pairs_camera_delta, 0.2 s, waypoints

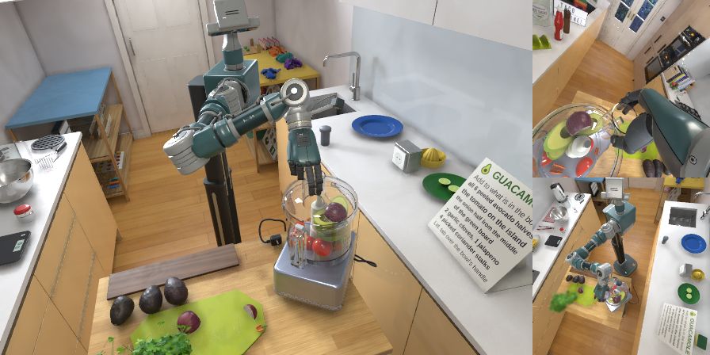R 117 14 871, 13 83 55, 4 55 -83, 48, tips 12 17 124, 25 80 125, 7 80 126, -10 43 56, -22 42 51. Base. Camera 886, -7 -82 -56

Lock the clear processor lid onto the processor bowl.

position x=-2 y=-2 z=+0 rotation rx=+0.1 ry=+0.8 rz=+0.6 grip=-15 thumb thumb_x=+16 thumb_y=+33 thumb_z=-10 index index_x=-4 index_y=-25 index_z=-6 middle middle_x=-2 middle_y=-22 middle_z=-7 ring ring_x=+0 ring_y=+0 ring_z=+0 little little_x=+0 little_y=+0 little_z=+0 | base forward=+0 left=+0 turn_left=+0.0
